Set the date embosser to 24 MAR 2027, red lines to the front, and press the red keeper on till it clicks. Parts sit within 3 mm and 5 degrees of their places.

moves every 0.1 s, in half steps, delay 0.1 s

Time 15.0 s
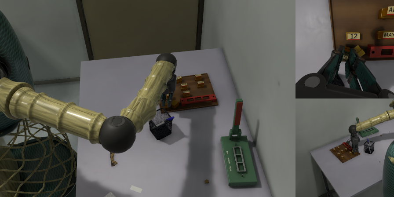C549 R506819531500600500598500482015e464732423

R509410490503500488500e484466473
R520396476506498477500e471462452
R535394457508496469500e459462439
R551406436507494465500e450472426
R563428421501494469500e453488433
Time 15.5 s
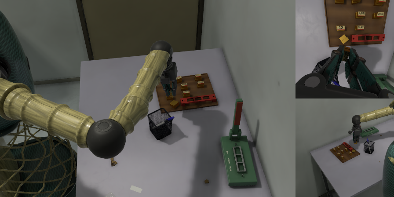C549 R511796526517599504597484483015e458723413

R569448412497494479500e458492444
R575468405495496488500e464498454
R575482403493496494500e472504464
R576496401493496496500e478510472
R576506401491496496500e479510474
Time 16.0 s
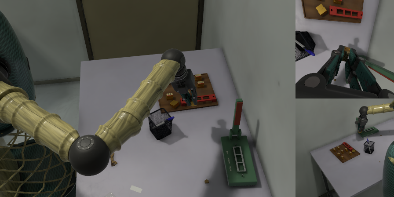C549 R532783499533594503594467489015e447721398

R576514401491494496500e486510482
R575520403492494498500e487510485
R573524405493496502500e497510495
R572530406493496511500e508510508
R572536406495494521500e524510527
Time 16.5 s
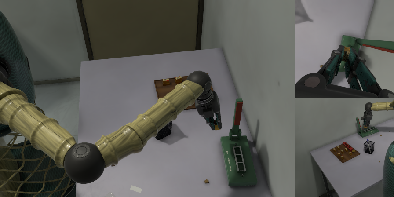C549 R553788471532595499595468496015e444724394

R570542408498494533500e543508550
R565546413502496535500e551514562
R560552422503496532500e555524571
R548552438501498523500e549528568
R530546462499500512500e532524547
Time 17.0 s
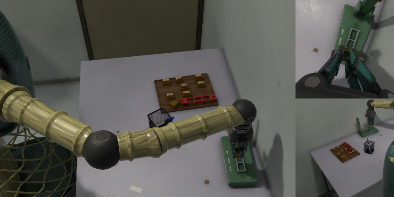C549 R572801446503600500600497501015e455728407

R512536484e517516523
R503520497e506510508
R500506502e502506500
hold
hold
